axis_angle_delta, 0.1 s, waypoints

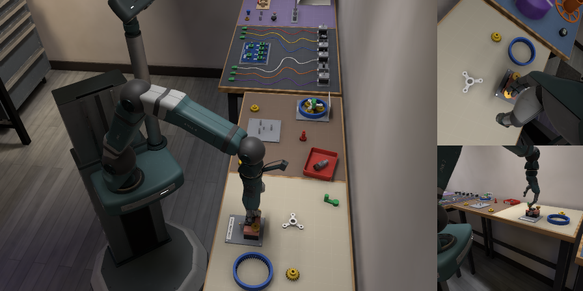R 461 310 105, -36 48 -80, 47 -64 -60, 54, tips 15 17 124, 24 86 126, 6 86 127. Base. Camera 1146 -165 1117, -65 33 -68, 49 87 -5

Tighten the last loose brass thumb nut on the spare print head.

position: -0.6 -0.8 -0.3; rotation: 0.00 0.00 1.00 30.5; gripper: 5.1; thumb: 0.0 0.0 0.0; index: 0.1 -0.2 0.0; middle: 0.0 -0.5 -0.1
base: 0.1 0.0 0.0
